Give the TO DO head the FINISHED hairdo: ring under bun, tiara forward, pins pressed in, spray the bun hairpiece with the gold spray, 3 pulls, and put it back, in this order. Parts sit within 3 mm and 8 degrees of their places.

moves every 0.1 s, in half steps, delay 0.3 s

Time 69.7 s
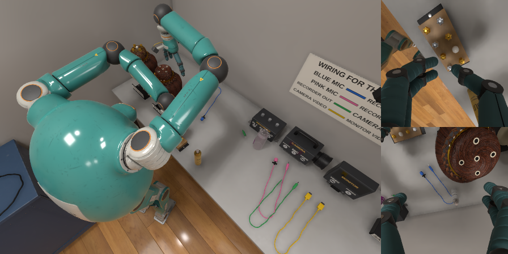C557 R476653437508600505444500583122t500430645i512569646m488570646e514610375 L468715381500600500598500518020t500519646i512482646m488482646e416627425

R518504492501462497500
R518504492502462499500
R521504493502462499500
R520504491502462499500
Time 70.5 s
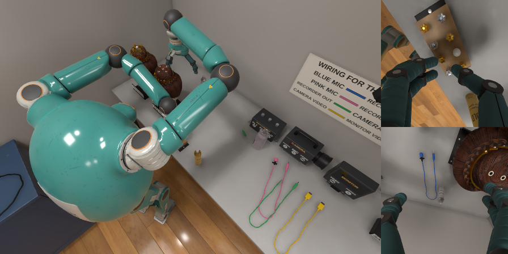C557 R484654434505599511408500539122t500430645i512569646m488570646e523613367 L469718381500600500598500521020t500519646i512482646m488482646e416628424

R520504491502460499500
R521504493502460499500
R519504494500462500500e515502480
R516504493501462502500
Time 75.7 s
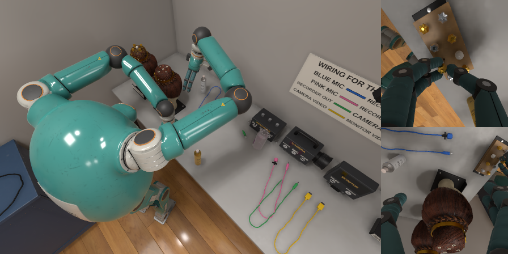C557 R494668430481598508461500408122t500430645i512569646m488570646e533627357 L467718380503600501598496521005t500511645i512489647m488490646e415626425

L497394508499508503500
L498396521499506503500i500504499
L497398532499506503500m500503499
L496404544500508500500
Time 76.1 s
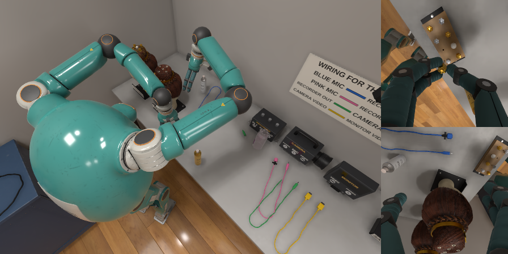C557 R494668430481598508461500408122t500430645i512569646m488570646e533627357 L467697381503600501599497516005t500511645i512489647m488490646e411613427

L496410554500508500500
L495418566499506503500
L494424575499506503500
L493432582501506502500
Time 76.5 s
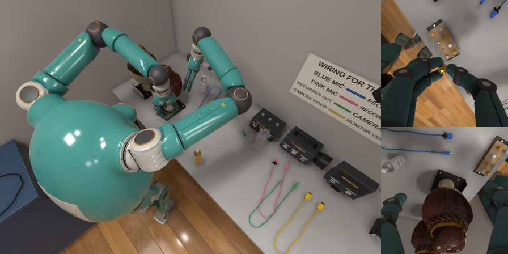C557 R494668430481598508461500408122t500430645i512569646m488570646e533627357 L467676389503600501599497511005t500511646i512489647m488490646e403603430

L493436587501506502500
L493438587501506502500e467478509
L493438587500508500500
L494438588500508500500
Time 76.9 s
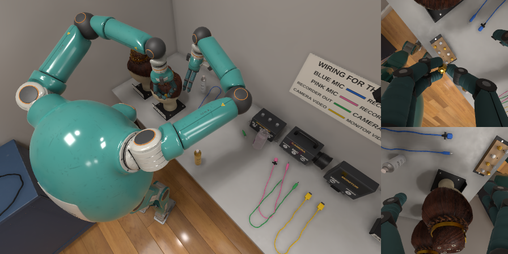C557 R494668430481598508461500408122t500430645i512569646m488570646e533627357 L465660405501600500600499506005t500511646i512489647m488490646e394599434

L493444591501506502500
L493464591501508502500
L493490587501510502500
L497520561501508502500
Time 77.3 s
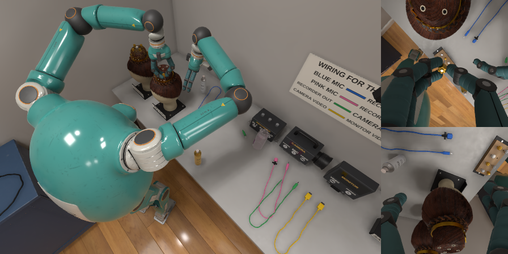C557 R494668430481598508461500408122t500430645i512569646m488570646e533627357 L464647424501600500600499501005t500511646i512489647m488490646e389596435

L500536529
L501528506500502500500
R502500499 L500510500502502499500
hold
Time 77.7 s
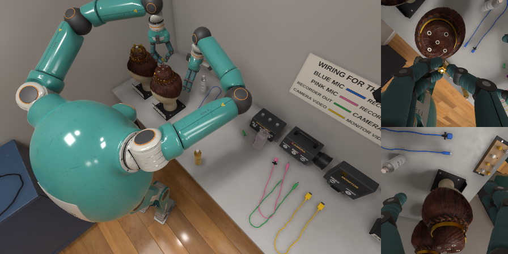C557 R494668430481598508461500408122t500430645i512569646m488570646e533627357 L462646439500600500600500495005t500511646i512489647m488490646e389599437

L500500500
hold
hold
L502504499502500504500i500505498m500502500
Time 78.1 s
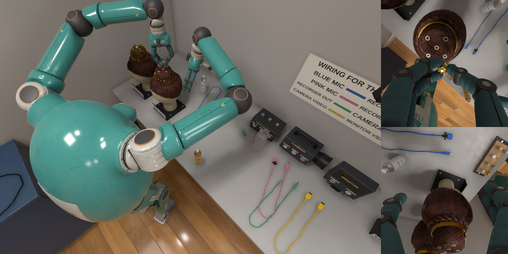C557 R494668430481598508461500408122t500430645i512569646m488570646e533627357 L462649440500600500600500494005t500511646i512489647m488490646e388599437

L502506499502500505500
L504508498505500506500
L504508500505500506500
L504508500505500506500
L504510498503500507500
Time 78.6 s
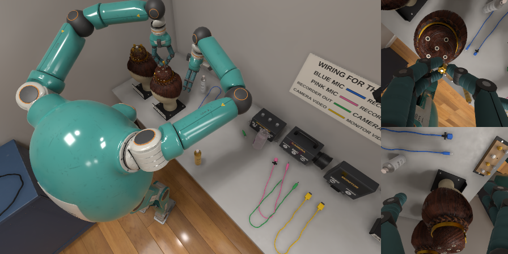C557 R494668430481598508461500408122t500430645i512569646m488570646e533627357 L463650440497600502600503495004t500511646i512490647m488490647e390599436

L504512498
L502516499
L500518500502500499500
L500518500
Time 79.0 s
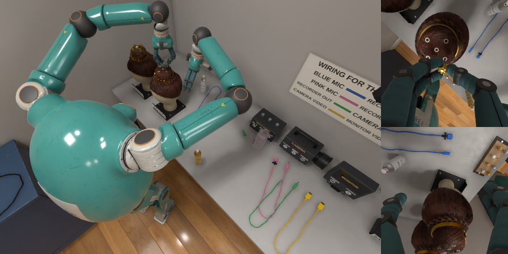C557 R494668430481598508461500408122t500430645i512569646m488570646e533627357 L463652439492600505600508495004t500511646i512490647m488490647e394600435

L500510500
hold
hold
hold
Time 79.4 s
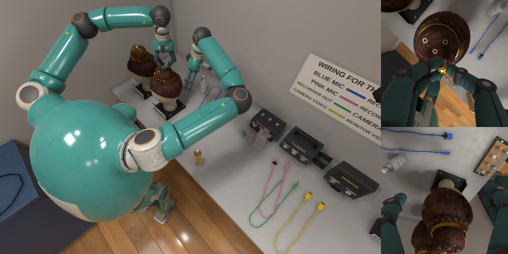C557 R494668430481598508461500408122t500430645i512569646m488570646e533627357 L464655440492600506600508495004t500511646i512490647m488490647e393601436

L500502500t500494498i500505498m500503499
L500506500t500491497i500508497m500505498
L500510500m500506498
L500510500
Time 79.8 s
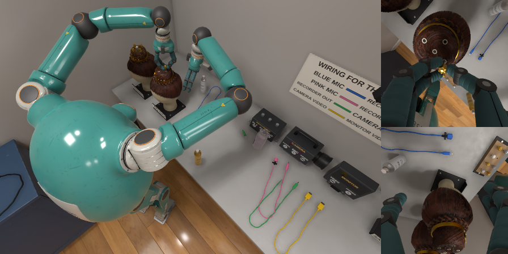C557 R494668430481598508461500408122t500430645i512569646m488570646e533627357 L464655440492600506600508495004t500511646i512490647m488490647e393601436

L500508500i500509497
hold
hold
hold
